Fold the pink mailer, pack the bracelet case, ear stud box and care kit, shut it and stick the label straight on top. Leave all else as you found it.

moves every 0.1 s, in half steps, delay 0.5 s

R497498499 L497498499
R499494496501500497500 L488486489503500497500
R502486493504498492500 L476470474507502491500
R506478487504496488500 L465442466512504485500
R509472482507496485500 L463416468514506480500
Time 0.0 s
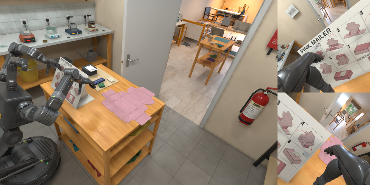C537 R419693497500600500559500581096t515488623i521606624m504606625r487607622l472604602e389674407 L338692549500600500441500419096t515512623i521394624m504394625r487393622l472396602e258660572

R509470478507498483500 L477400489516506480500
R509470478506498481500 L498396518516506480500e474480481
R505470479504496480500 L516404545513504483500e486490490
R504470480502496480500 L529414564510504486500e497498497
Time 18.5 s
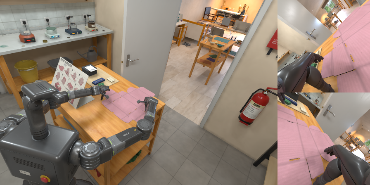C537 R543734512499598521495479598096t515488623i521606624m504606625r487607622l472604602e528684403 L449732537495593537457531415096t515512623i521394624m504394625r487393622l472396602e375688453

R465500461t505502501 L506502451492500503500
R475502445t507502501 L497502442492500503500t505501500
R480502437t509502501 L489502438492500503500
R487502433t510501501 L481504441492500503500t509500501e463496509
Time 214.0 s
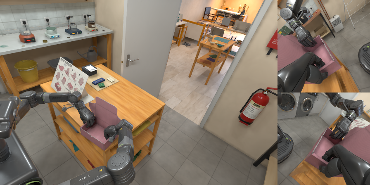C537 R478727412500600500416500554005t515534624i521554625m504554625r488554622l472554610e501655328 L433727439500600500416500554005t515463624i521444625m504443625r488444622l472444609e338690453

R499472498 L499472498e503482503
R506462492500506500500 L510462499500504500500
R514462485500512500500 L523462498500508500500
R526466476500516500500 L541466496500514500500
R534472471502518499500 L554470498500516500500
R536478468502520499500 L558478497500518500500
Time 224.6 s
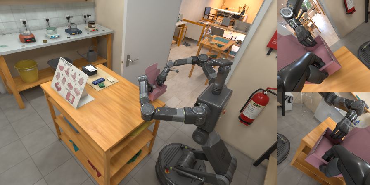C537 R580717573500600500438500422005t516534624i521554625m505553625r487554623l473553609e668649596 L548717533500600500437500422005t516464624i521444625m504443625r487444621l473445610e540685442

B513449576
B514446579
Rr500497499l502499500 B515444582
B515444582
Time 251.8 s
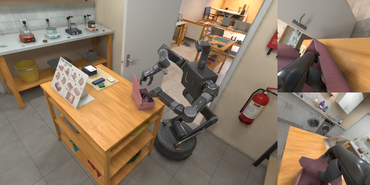C537 R533672504489599502404490473029t515517624i515578625m506544574r490540566l478539560e572638588 L542736529474596495531503405096t515512623i521399626m504394625r488393622l472397603e615695455

R487516486520462504500 Lt505495502
R481518488520462504500 Lt504494501
R476522491520462504500
R471526495520464504500
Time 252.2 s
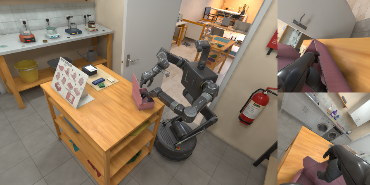C537 R532674499486598511414493449029t515517624i515578625m506544574r490540566l478539560e572642584 L542736529474596495531503405096t515512622i521398625m504394625r488393622l472397603e615695455

R466528501523466505500
R468534505521470505500
R475540507517476505500
R488548508 Li502510502
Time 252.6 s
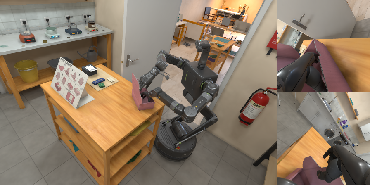C537 R529678496480596520431501428029t515517624i515578625m506544574r490540566l478539560e572645580 L542736529474596495531503405096t515513622i521399625m504394625r488393622l472397603e615695455

R501552508504494501500e486518513
R505546507502488499500e483516519
R498538507504478499500e484520520
R489526504504466499500e485520518 Li501510502
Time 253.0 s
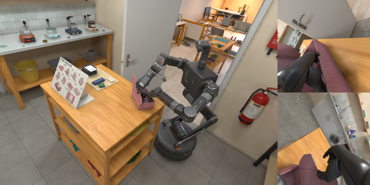C537 R523684496472592529448510415029t515517624i515578625m506544574r490540566l478539560e572650576 L542736529474596494531503405096t515512622i521398625m504394625r488393622l472397603e615695455

R482520502503460497500
R481514500503458497500t499500500
R481512500502458499500
R485506501496458499500
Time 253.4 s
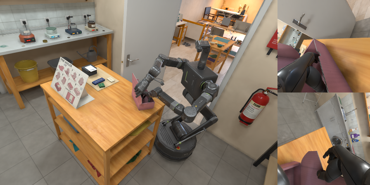C537 R522693497469590529455513412029t515517624i515578625m506544574r490540566l478539560e569654580 L542736529474596494531503405096t515512622i521399625m504394625r488393622l472397603e615695455

R494502506491460499500e481512532
R501496510485460499500
R507494513483460500500
R507496514482460498500t496500500
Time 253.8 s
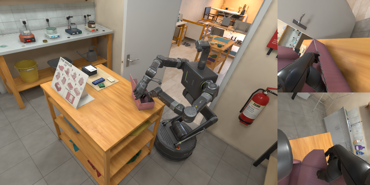C537 R519697497464590523479516404029t516516624i515578625m506544574r490540566l478539560e567658581 L542736529474596494531503405096t515512622i521399625m504394625r488393622l472397603e615695455

R510494516482460496500i500499501 Li502510502
R510494516482460496500t495500501
R508494518481460494500t494500500
R505494521481460494500t494499500
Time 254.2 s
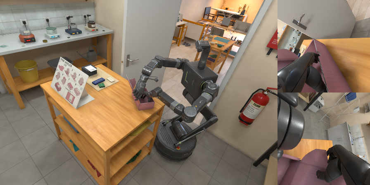C537 R518697496459591507506510401030t518516624i515578625m506544574r490540566l478539560e563661589 L542736529474596494531503405096t515511622i521399625m504394625r488393622l472397603e615695455

R502496525482460491500t493499500i500498500
R498496526482458491500
R495496529484460491500t493496500i501497499
R491496541487466492500t493494500
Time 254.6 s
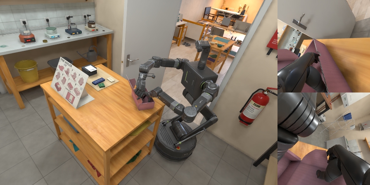C537 R520696498462592486531499405029t518517625i515578626m506544574r490540566l478539560e559668596 L542736529474596494531503405096t515512622i521399625m504394625r488393622l472397603e615695455

R487498553492476494500t494493500
R480500558500496500500t496491500e491502541
R478502552508514504500t497491500e491494554
R482504540513530506500t498491500 Li501511502
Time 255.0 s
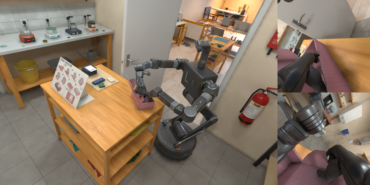C537 R521695501473591467554486417025t516521625i514578626m506544574r490540566l478539560e559674597 L542736529474596494531503405096t515512622i521399625m504394625r488393622l472397603e615695455

R485504529513536508500t499492500
R488504519513532508500t499493500
R489502512510524505500t500495500i501495500 Li502509502
R496502506503508501500
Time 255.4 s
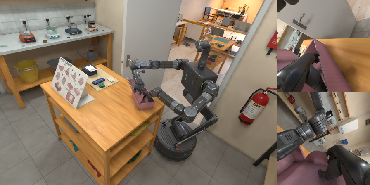C537 R519695509479590461562481424027t512519624i515579625m506544574r490540566l478539560e557675603 L542736529474596494531503405096t515511622i521399625m504394625r488393622l472397603e615695455

R501500502497492497500t501499500i501494500
R507498495492476494500t501500500i500494500
R513494489488468491500t501502500
R519484481486464490500t500503500
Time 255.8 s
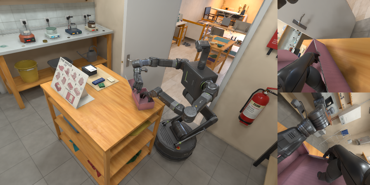C537 R516696514468591473546490412034t512513624i515580625m506544574r490540566l478539560e556672610 L542736529474596494531503405096t515512622i521399625m504394625r488393622l472397603e615695455

R520472478488468491500t500503500
R521450486492478494500t500503500
R517432500t500503500i499500500 Li501509502
R513422506 Li501511502
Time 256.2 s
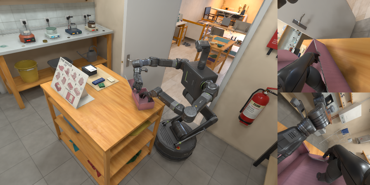C537 R517696514472591469552487416034t514511624i516576626m506544574r490540566l478539560e557674607 L542736529474596494531503405096t515511622i521399625m504394625r488393622l472397603e615695455

R510430505i499502500e506456494
R507456502i500503500e504466494
Li501509502
hold
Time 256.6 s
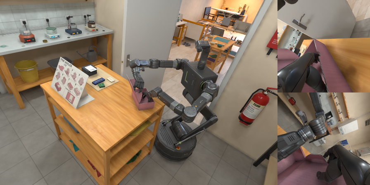C537 R520689510483589458566479428029t515515624i516574626m506544574r490540566l478539560e558672601 L542736529474596494531503405096t515511622i521399625m504394625r488393622l472397603e615695455

hold
Li501510502
Rt500499500
hold
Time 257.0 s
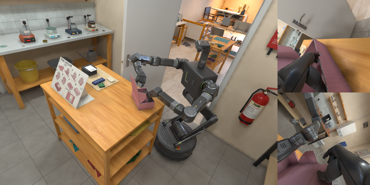C537 R522678511483589458566479428028t515517624i515576626m506544574r490540566l478539560e559665600 L542736529474596495531503405096t515511622i521400625m504394625r488393622l472397603e615695455

R500500500
hold
Rt499499500
hold
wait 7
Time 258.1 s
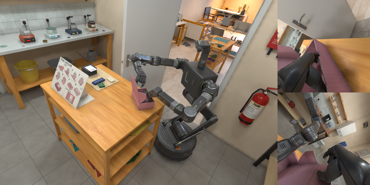C537 R522678510483589458566479428029t515516624i515577626m506544574r490540566l478539560e559665600 L542736529474596494531503405096t515511622i521400626m504394625r488393622l472397603e615695455

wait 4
Rt500498500i501503500m500500502
Rt500490501i502512501m499502517
Rt500482501i504518501m498517538
Rt500479500i506523499m499550546
Rt500480498i506514499m501554532
Ri505509498m502538512
Rt499492498m501520500
Rt498494498
hold
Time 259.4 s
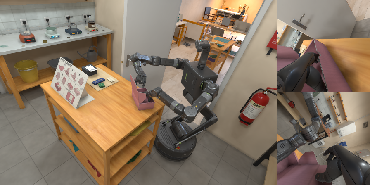C537 R522678510483589458566479428064t516500626i519597626m504562615r490540566l478539560e559665600 L542736529474596494531503405096t515511622i521400626m504394625r488393622l472397603e615695455

hold
hold
hold
hold
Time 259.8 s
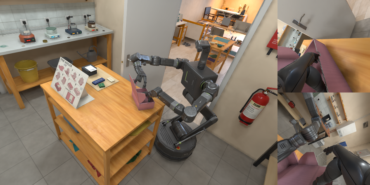C537 R522678510483589458566479428096t516488623i524605624m506604626r490540566l478539560e559665600 L542736529474596494531503405096t515511622i521400626m504394625r488393622l472397603e615695455

Rt498500500
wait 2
Rt498501500
Rt499502501i500498501m500499500
R515490501504510501500t500508502i500493501m500493500
R535482503507524502500t500513502i500489501m500489500
R551474506509536501500t500512501i500488500m500489500
R554474509508540499500t500511500i500489500m500488500
R548474511508540497500t500510500i500489500m500488500
R541476513507540495500t500511500i500489500m500488500
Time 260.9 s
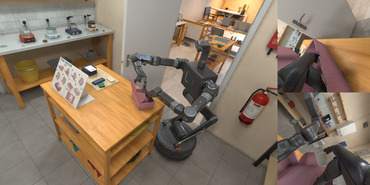C537 R522678510483589458565479427096t515488623i524604625m506605625r490540566l478539560e559665601 L542736529474596494531503405096t515511622i521400626m504394625r488393622l472397603e615695455

R533476516504540494500t500511500i500489500m500488500 Li502510502
R528478520504542492500t500510500i500488500m500488500e508460535
R521478524503542490500t500509500i500493500m500489500e511458532
R514480527500540489500t500509500i500494500m500495500e512458528
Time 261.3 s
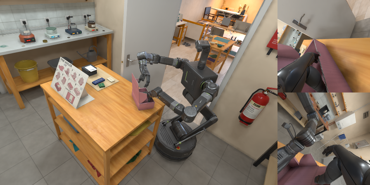C537 R531674512474591469547484413071t515503625i524589626m506590626r490540566l478539560e557662612 L542736529474596494531503405096t515511622i521400626m504394625r488393622l472397603e615695455

R508478529499540490500t500501499m500498499e513462531
R502486531499540490500t501510498i499491499m500493498r500501498l501500499e511470526
R494486532499542490500t500503500i500499500m500499500r500501500l501500500e510476524
R488486534499542490500t500508499i500496499m500497499r500500499l500500499 Li501510502
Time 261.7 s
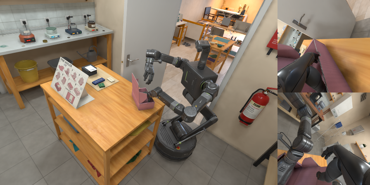C537 R537670516470593480521486403043t515516625i524574626m506574626r490540566l478539560e559654619 L542736529474596495531503405096t515511622i521400626m504394625r488393622l472397603e615696455

R482488534497542491500t499498501i500503500m500503501r500500501l500500501
R478488533497540491500i500502500
R471492533497540491500t500497501
R466492531497540491500
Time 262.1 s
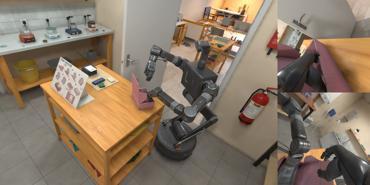C537 R538667521472595487493485401027t515525624i523567625m506567624r490540565l479539559e561648625 L542736529474596494531503405096t516511622i521400626m504394625r488393622l472397603e615695455

R459496529498540488500
R456496526498540488500
R453498523500540487500e504486488
R452500519502538487500e505480479
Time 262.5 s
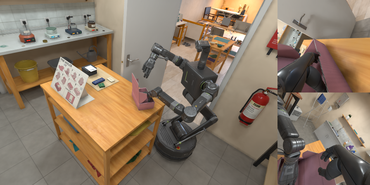C537 R534665528476597493465484408029t515525624i524568625m506569625r490540566l479539560e563645628 L542736529474596494531503405096t515511622i521400626m504394625r488393622l472397603e615695455

R448502514504538486500e503484467
R448502510505538483500
R449504501506536481500
R450504496505534479500
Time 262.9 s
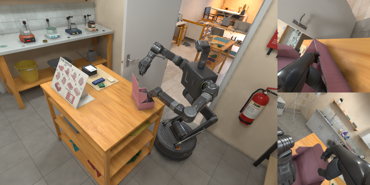C537 R526664534482598497440487421030t515524625i524569625m506570625r490540566l479539560e563643628 L542736529474596494531503405096t515511622i521400626m504394625r488393622l472397603e615695455

R451506492507534477500
R452504489507534477500
R459506487507528477500
R468506486506522481500
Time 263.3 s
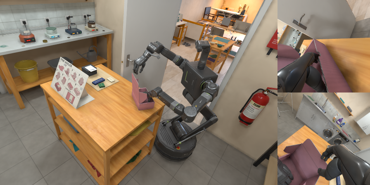C537 R516665536493600502421496438030t515524625i524569625m506570625r490540566l479539560e564641620 L542736529474596494531503405096t515511622i521400626m504394625r488393622l472397603e615695455

R476510487505518483500
R489522493503512490500
R501540502
R507550508
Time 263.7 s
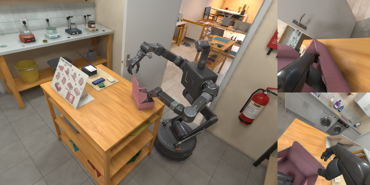C537 R507666535510599506410512458030t515524625i524569625m506570625r490540566l479539560e565641602 L542736529474596495531503405096t515511622i521400626m504394625r488393622l472397603e615695455

R510550509
R510532505
R505514502
Li501509502
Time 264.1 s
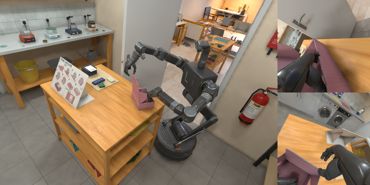C537 R504669532521597507408522468030t515524625i524569625m506570625r490540566l479539560e567644591 L542736529474596494531503405096t515511622i521400626m504394625r488393622l472397603e615695455

hold
hold
hold
hold
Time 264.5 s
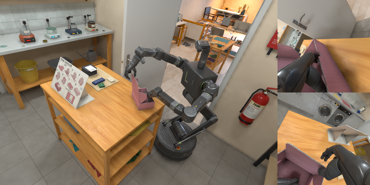C537 R506677533521598507408522468030t515524625i524569625m506570625r490540566l479539560e564646598 L542736529474596495531503405096t515511622i521400626m504394625r488393622l472397603e615695455

Rt500502500m500499500
Rt500507500i500496500m500495500
hold
Rt500506500i500495500m500495500
Rt500500499i500495500m500495500
Ri500495500m500495500
Ri500495500m500495500
Rt500499500i500495500m500495500
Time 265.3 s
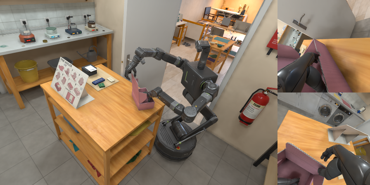C537 R506678533521598507408522468024t515528625i524567625m506567625r490540566l479539560e564647598 L542736529474596495531503405096t515511622i521400626m504394625r488393622l472397603e615695455

Ri500495500m500495500
Ri500495500m500495500
Ri500495500m500495500
Rt500501500i500496500m500497500
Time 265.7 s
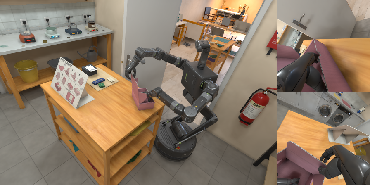C537 R506677533521598507408522468017t515529624i524561625m506561625r490540566l479539560e564646598 L542736529474596495531503405096t515511622i521400626m504394625r488393622l472397603e615695455

Rt501511498i499496498m500496498r500500499l500500499
Rt500504500i500498500m500498500r499500500
Rt500506499i499497499m500497499r499500500
Rt502515495i498492497m500493496r500500498l500500498
